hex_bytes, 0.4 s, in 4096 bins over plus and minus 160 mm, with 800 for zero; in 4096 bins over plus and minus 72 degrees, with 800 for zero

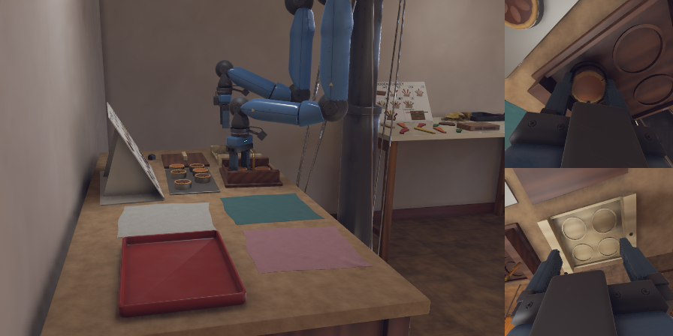R -113 305 2008, 0 100 0, -14 0 99, 94. L -41 418 1661, 0 100 0, 59 0 81, 52. Base. Camera 460, 0 24 97, 100 -1 0

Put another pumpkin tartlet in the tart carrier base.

80080080080080080000080280081080080080E50E800800800
